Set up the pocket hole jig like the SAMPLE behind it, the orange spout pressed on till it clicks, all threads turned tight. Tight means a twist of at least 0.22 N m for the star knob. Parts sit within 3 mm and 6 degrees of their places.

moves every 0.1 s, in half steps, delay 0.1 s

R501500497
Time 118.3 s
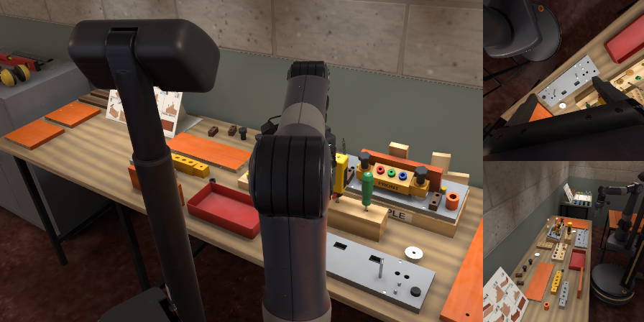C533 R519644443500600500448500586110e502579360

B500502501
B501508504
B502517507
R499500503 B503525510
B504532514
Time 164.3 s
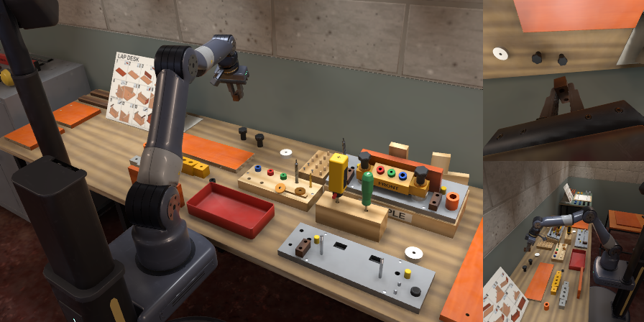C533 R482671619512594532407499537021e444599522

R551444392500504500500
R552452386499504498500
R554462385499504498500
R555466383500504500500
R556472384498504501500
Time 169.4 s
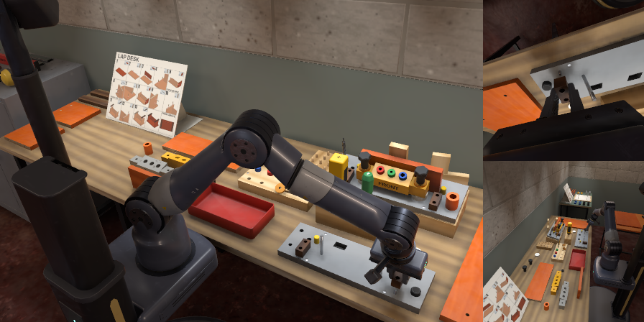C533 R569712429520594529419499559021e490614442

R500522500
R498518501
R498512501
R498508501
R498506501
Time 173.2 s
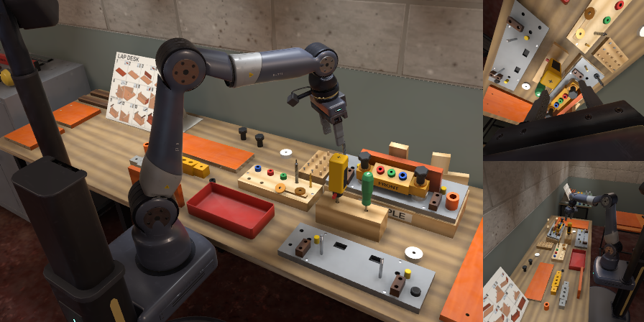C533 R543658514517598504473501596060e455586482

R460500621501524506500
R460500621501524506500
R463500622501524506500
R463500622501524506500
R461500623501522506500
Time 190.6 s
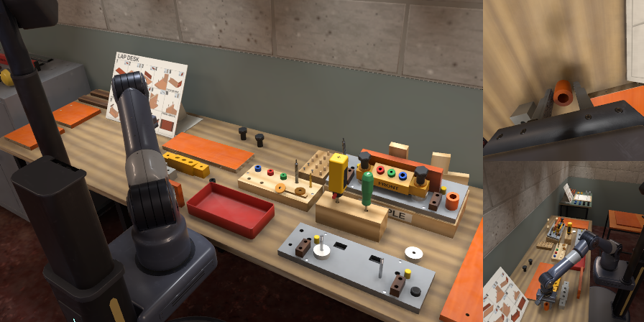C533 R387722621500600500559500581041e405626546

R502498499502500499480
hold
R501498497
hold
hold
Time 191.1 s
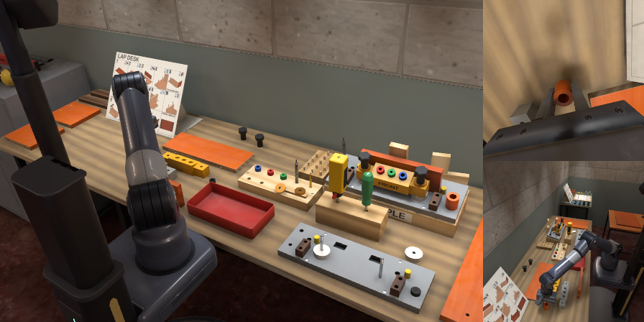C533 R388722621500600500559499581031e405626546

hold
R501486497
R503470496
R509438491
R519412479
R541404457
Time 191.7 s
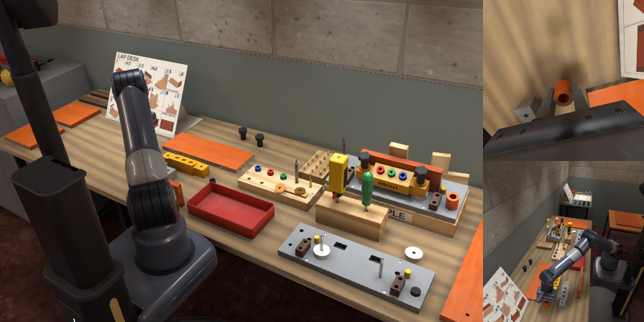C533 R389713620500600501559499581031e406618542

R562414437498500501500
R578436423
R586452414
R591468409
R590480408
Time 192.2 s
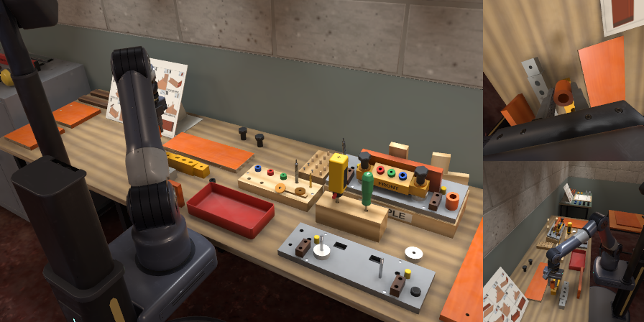C533 R407695601499600501559500581031e418597522

R592488407
R593494408
R593498408
R593498408
R594498408
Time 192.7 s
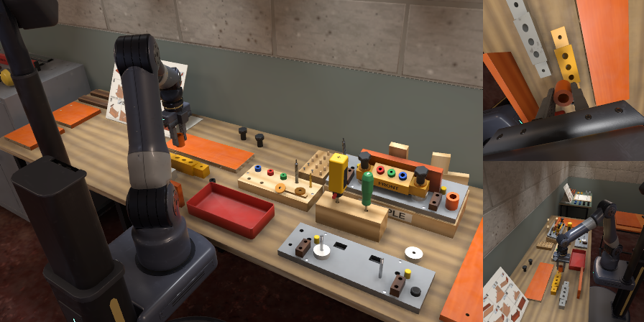C533 R432692575499600500559500581031e427586502

R594500408
R594500408
R593500408
R593500408
R593500408
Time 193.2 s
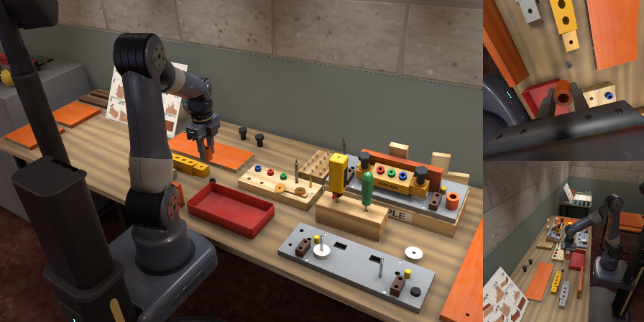C533 R457692550499600501559500581031e432581486

R594500408
R597500408
R595498409
R594500408
R595500409
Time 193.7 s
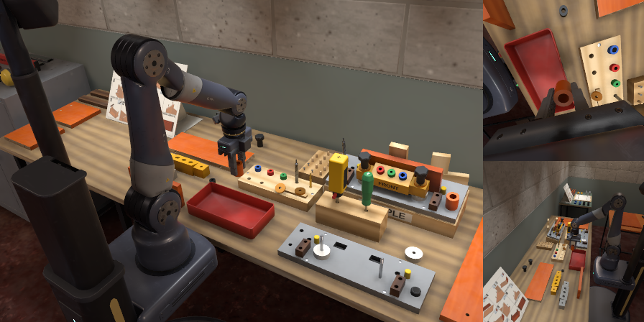C533 R482692524499600501559500581031e434580478

R595500409
R595500409
R597498408
R597500408
R597500408
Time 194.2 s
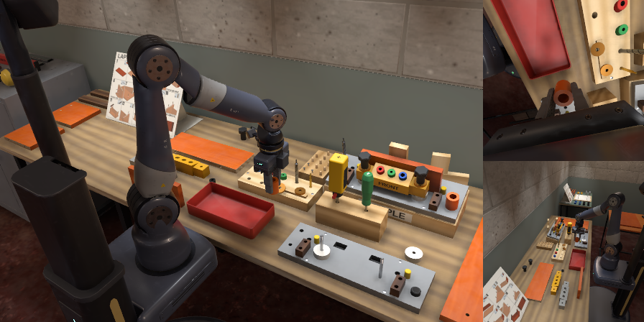C533 R507692498499600501559500581031e445582476

R595500409
R596500407
R596500407
R595500409
R597500408
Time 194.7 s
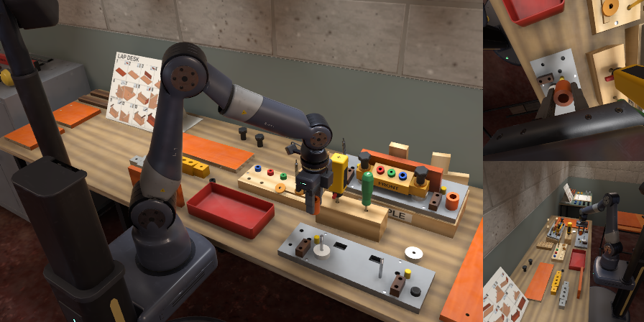C533 R531692473499600501559500581031e463588470

R596500407
R594502408
R595506409
R594510410
R593516408
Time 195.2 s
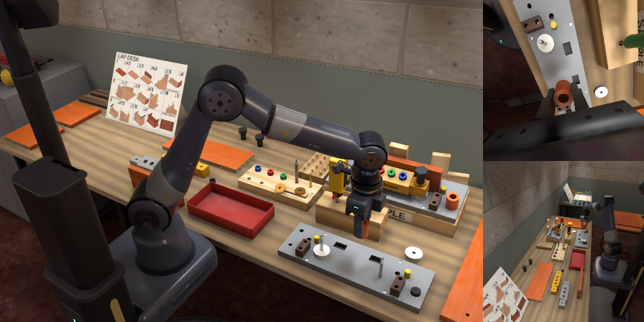C533 R557693448499600501559500581031e483602459

R592526411
R585536419
R563548439
R540556460
R519544484
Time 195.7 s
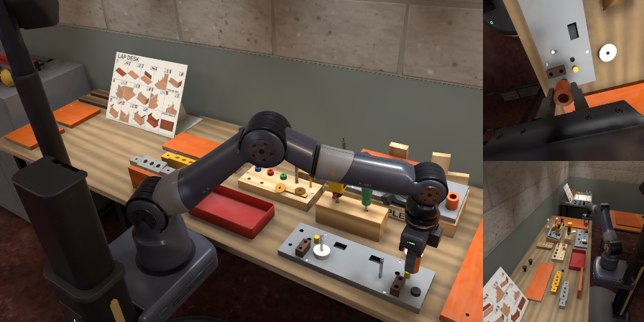C533 R577703426499600501559500581031e500624448

R505530497
R498514501
R498504501
hold
hold
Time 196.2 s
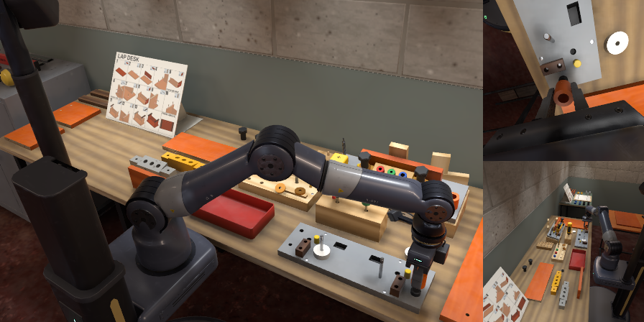C533 R579709425499600500559500581031e501626448

hold
hold
R497498504
R496498504
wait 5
R498514501
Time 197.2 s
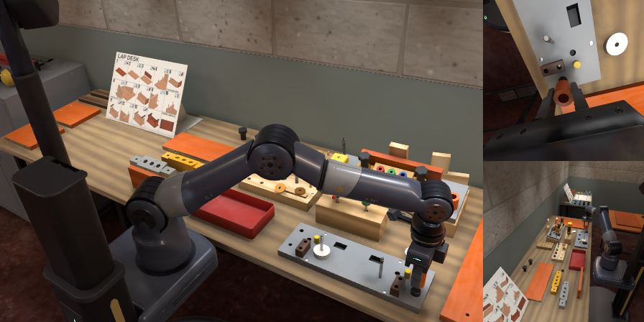C533 R578709425499600500559500581031e501626448

R497530499501500497500
R497530499
R497520499
R498516501
R498512501
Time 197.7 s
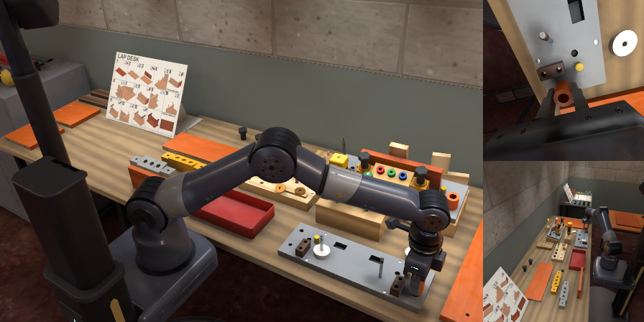C533 R578716425500600501559499581031e502628448

R498508501
R498506501
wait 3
R498506501
R498510501
R498516501
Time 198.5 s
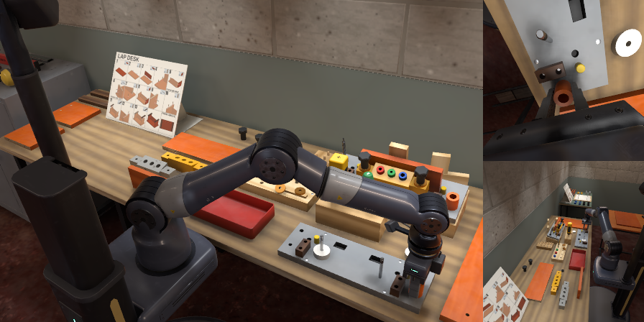C533 R578717425501600501559499581031e502628448

R498520501
R498524501
R498528501
R498528501
hold
hold
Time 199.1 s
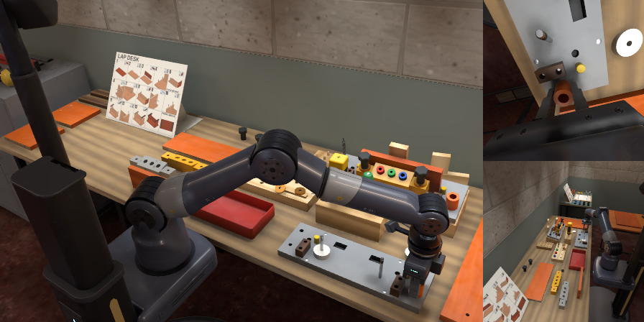C533 R578717425501600500559499581031e502629448

R498514501
R498502501
R498496501
R498494501
hold
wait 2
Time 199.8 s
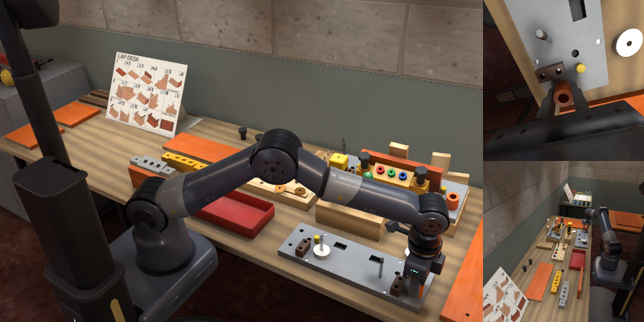C533 R578717425500600500559500581031e502628448

R498498501500500500500
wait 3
R498498501500500500510
R498498501500500500509
hold
hold
R498494501
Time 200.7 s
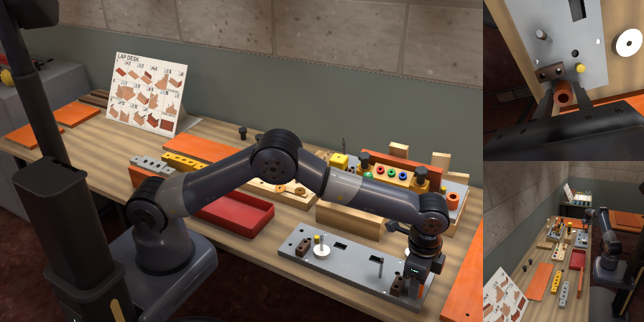C533 R578717425500600500559500581040e502629448

R498482501
R498466501
R498450501
R503442514500504500514
R511450548500516500500
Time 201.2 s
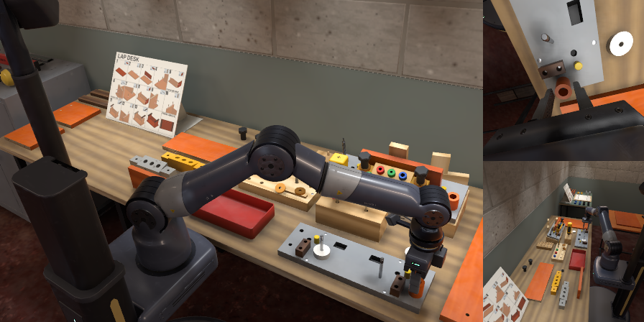C533 R578709426500600500559500581041e500625449

R521462581500530500500
R530480604500540500500
R532500612500544500500
R528516605500542500500
R523528585500538500500
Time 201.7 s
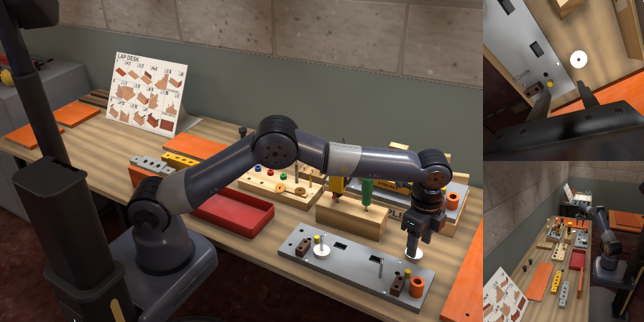C533 R586703450500600500582500557054e504628462

R512548546500528500500
R503556514502518499500
R500542500502508499500
R499522498
R497508499
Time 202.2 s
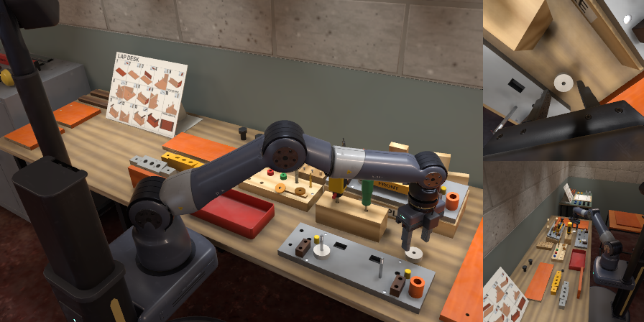C533 R589715459500600500591500541054e507634465

hold
hold
hold
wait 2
R498516501500502500500
R500530500
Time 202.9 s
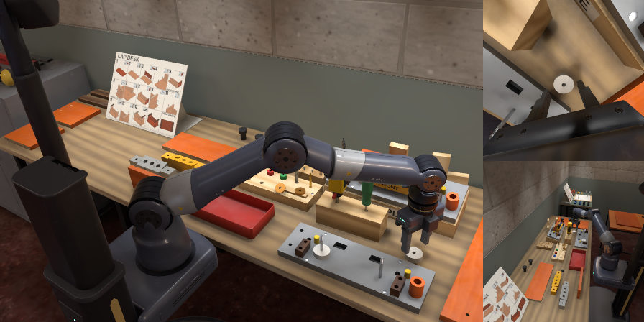C533 R589717459500600500591500541054e508634465

R498532501
R500520500
R498514501
R498510501
R497508499
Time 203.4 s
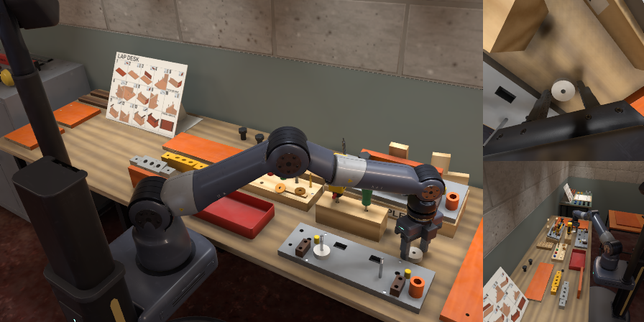C533 R589723459500600500592500540054e509637465

R497506499
hold
R500498500
R500498500499500498483
hold
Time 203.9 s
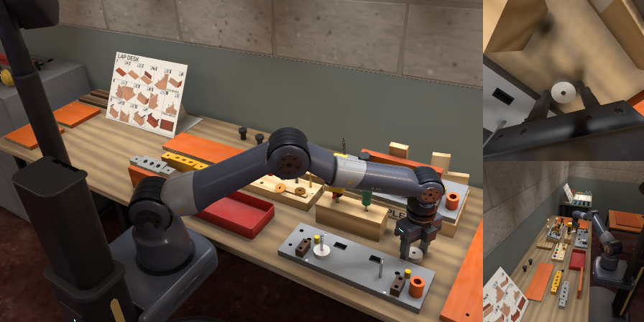C533 R589725459500600500592500540050e509638465

hold
hold
hold
R498498501500500500495
hold
hold
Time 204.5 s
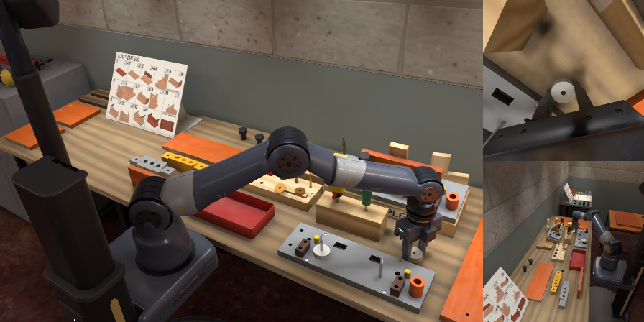C533 R589724459500600500592500540040e509637465

R497486499
R497470499
R495442498
R491418496
R482402487
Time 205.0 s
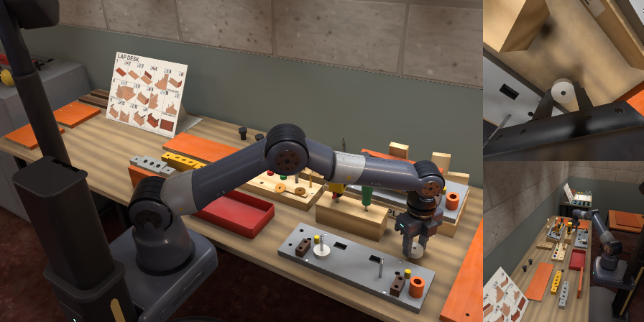C533 R589715458501600500592500540040e506631465

R469400478
R445414463
R425438448
R414470440
R414492440
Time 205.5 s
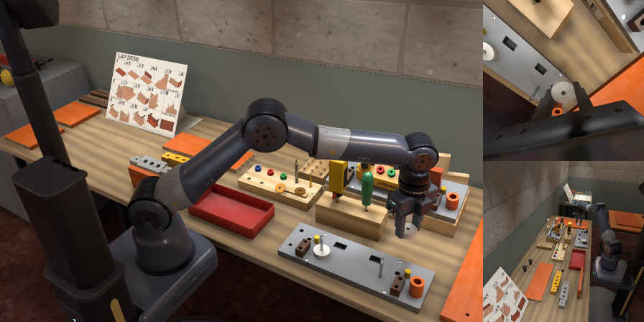C533 R575694449501600500592499540040e492610460

R428508451
R449514465
R473518482
R493516495
R500512500
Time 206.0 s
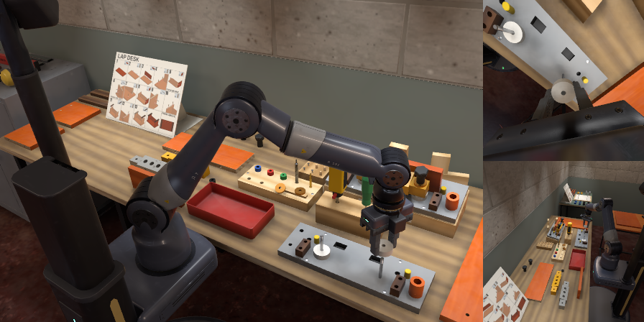C533 R561697439500600500592500540040e485604456

hold
R498498501
hold
hold
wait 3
R500508500
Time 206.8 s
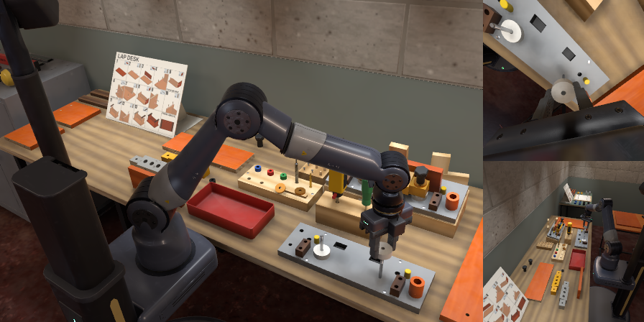C533 R561698439500600500592500540040e485604456

R502518499
R500524500
R498528501
R498542501
R498552501
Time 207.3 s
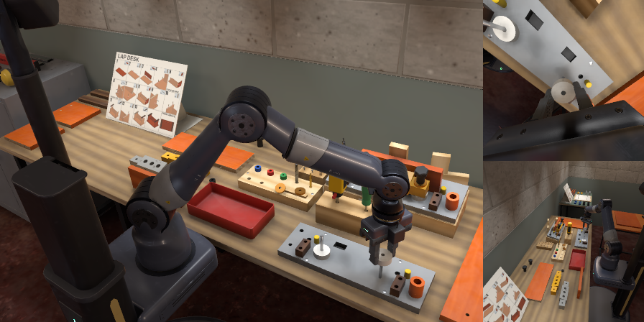C533 R561707439500600500592500540040e488607456

R500552500
R500546500
R498534501
R498524501
R498514501
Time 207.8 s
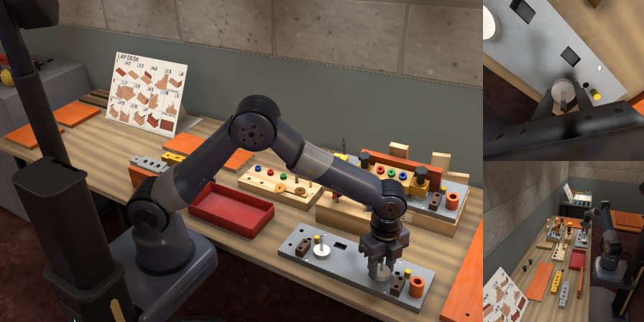C533 R561718439500600500592500540040e492612455

R498510501
hold
hold
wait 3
R499498498500500500512
hold
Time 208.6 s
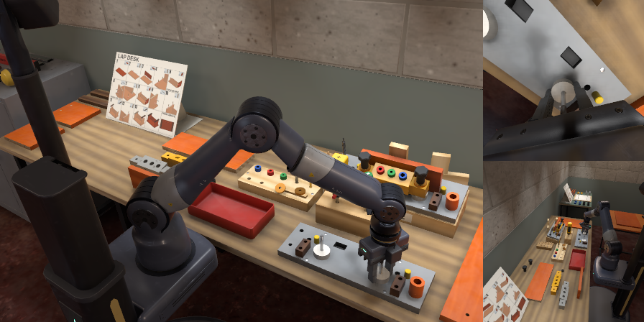C533 R561719439500600500592500540041e493612455

R498500501
hold
R498486501
R498464501
R498434501
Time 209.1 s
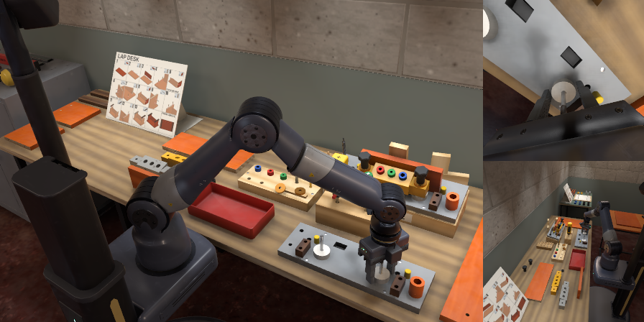C533 R561717439500600500592500540052e491611455

R500404500
R479408520500498500512
R446442557501496502500
R423472583501494502500
R416486592500492500500
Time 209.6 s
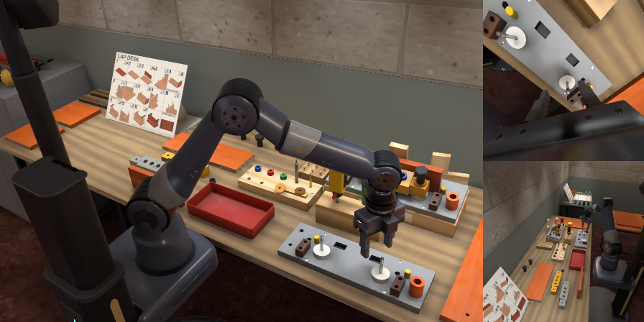C533 R554698448500600500591500542064e478598462

R414492592500492500500
R414494592501492502500
R413496593501490502500
R414498592500490500500
R414498592500488500500
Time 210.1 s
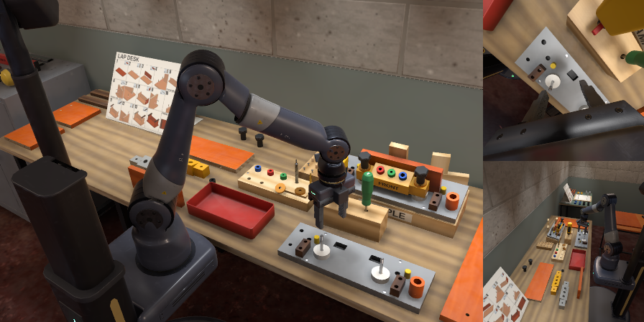C533 R534697471500600500587500549064e464589470

R413498593501488502500
R416498592503488501500
R416498592503488501500
R415498594501488502500
R415500594501488502500
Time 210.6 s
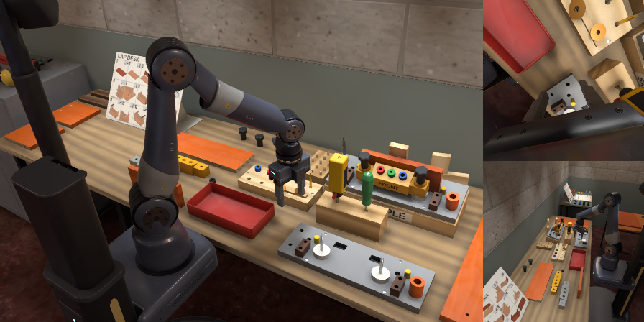C533 R508696499500600500581500559064e446582478

R417500593501486502500
R415500594501486502500
R417500593503488501500
R416502592503488501500
R415502594501488502500
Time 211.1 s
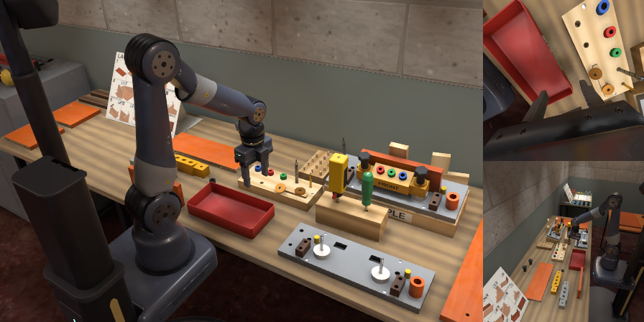C533 R485696525500600500573500569064e438582483

R416504596501488502500
R417504593501490502500
R416506596501490502500
R416508596503490501500
R420510594503490501500
